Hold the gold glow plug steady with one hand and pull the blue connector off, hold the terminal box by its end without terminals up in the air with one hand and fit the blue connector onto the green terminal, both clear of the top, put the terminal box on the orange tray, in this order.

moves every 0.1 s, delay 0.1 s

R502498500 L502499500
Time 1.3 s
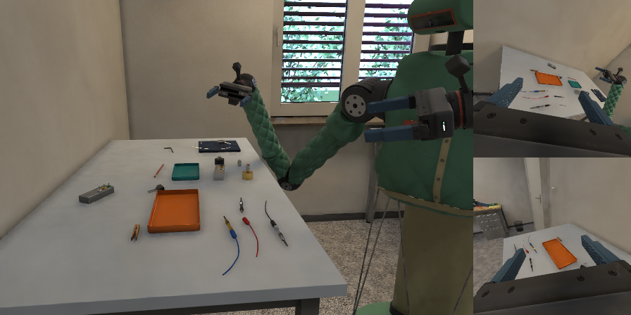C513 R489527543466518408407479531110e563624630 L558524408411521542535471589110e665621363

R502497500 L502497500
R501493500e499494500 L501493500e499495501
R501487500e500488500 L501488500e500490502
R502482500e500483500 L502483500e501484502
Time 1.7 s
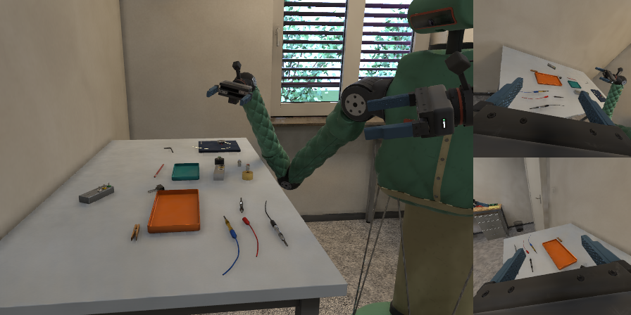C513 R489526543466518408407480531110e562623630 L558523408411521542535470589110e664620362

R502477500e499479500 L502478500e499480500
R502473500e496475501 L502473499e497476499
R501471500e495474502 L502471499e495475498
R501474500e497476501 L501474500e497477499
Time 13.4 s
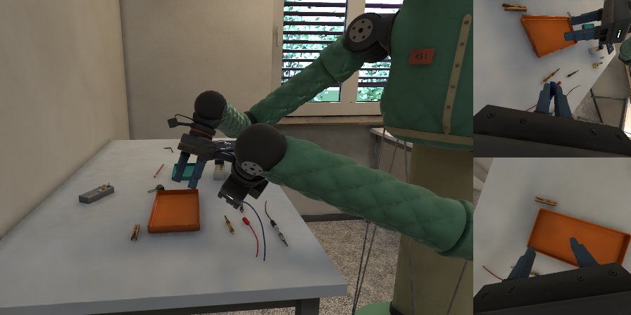C513 R462576467467591474444503583068e514558599 L496571430479568570549445568010e628571381

R469499513504530495500e488500474 L495488497506482486500
R470499513503529495500e479483483 L495489497506483486500
R470498514503529495500e473469490 L494490497506483486500
R471498514502529495500e475472488 L494490497506483486500e490499508
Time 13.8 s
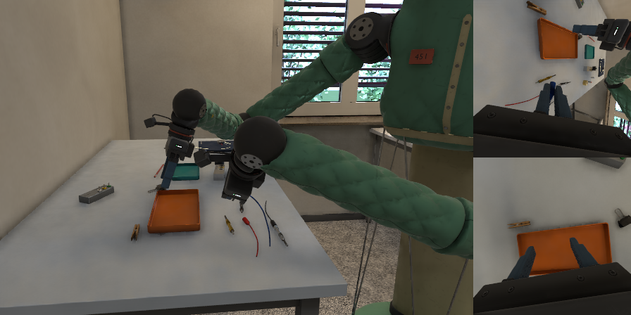C513 R448577473467594494485501599068e509556591 L493567429475566570517431571010e626571382

R471497514502529495500e478475486 L494491496506483486500
R471498513501530496500e479475486 L493492496506482486500
R470497513501530497500e484482483 L493490495507482486500
R471498512500530497500e486486481 L493491496507482486500
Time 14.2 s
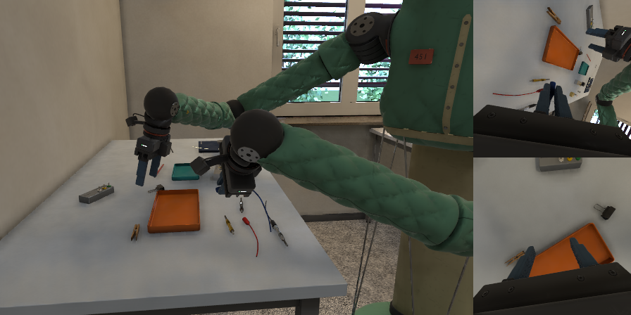C513 R434577479475596510529498596068e499543588 L489563427471566569483425564010e624571384

R472497512500529498500e488489480 L493493496506483486500
R471497512501530499500e487486480 L492493496506483486500
R472498511501529500500e488488478 L492492495506483486500
R470497512502530501500e487486477 L492492495506482486500
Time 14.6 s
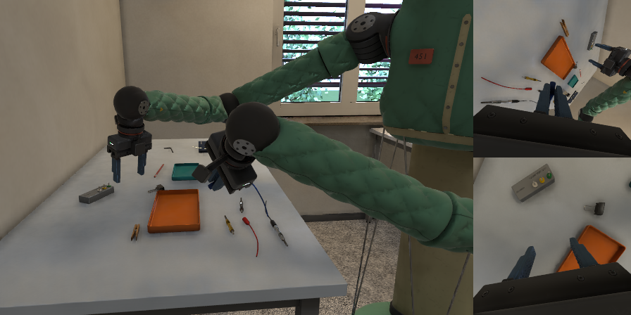C513 R421577485486597519568495573068e493536582 L485561425467566567451427548010e622570386

R472497511502529502500e489490474 L493493496506483486500
R471496512504529503500e489489472 L493493496506483486500
R472498512505529503500e489488469 L492492496506482486500
R473498512506529504500e490490466 L492493495506482486500
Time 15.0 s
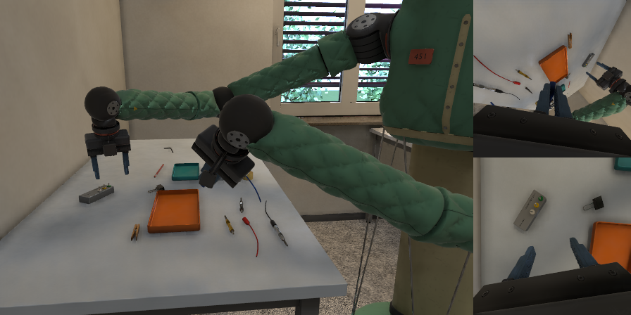C513 R407576490495596528594495535068e489530575 L481558423464568564426437525010e618569388

R474500512508529504500e489486462 L493492495506482486500
R474502513509528504500e489486457 L493493495506483486500
R477503513509526503500 L493493496506484487500
R484506511507521502500 L495495497505486489500
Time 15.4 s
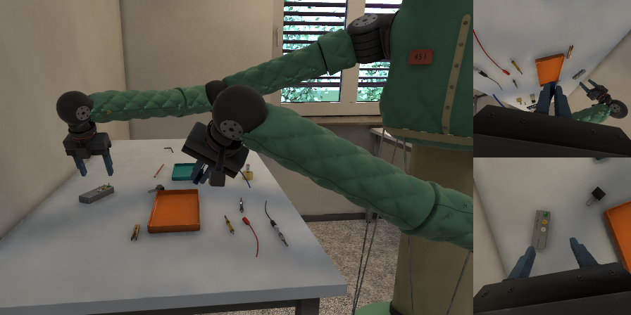C513 R395577496505592538600498492068e484524563 L477556421462570561411454498010e615567389

R491508508505516501500 L496495498504488491500
R495510507502513500500 L496494498504489491500
R497510505500509499500 L497494498503491492500
R497508504500504500500 L497495497502493495500
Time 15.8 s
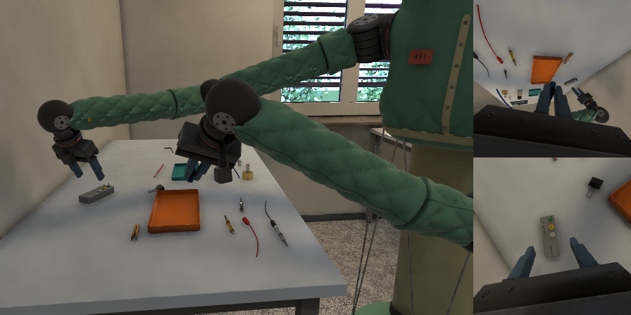C513 R389582500516589543594501465068e483523553 L474554420462572558407470477010e611566391

R498505502 L498496498502496497500
hold
hold
hold
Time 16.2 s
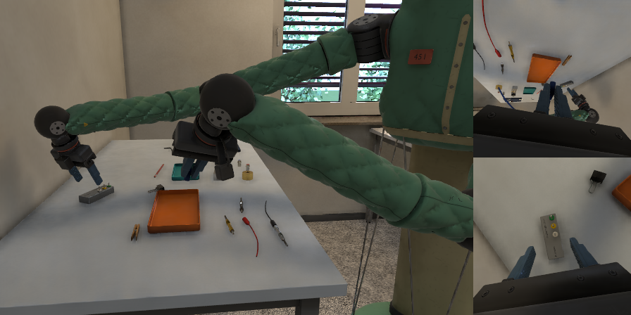C513 R387585501517589542592500461068e483524550 L473553419463572558408476470010e610565391

hold
hold
R502499500500500500488
R503505502
R504513503
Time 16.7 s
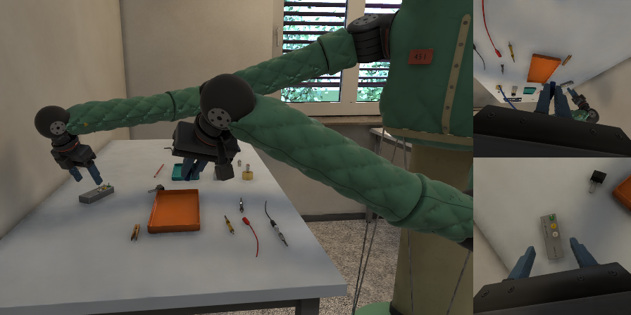C513 R387585501517589542592500462068e483524550 L473553419463572558408476471010e610565391

R504520505
R504524505
R504521505
R504513503
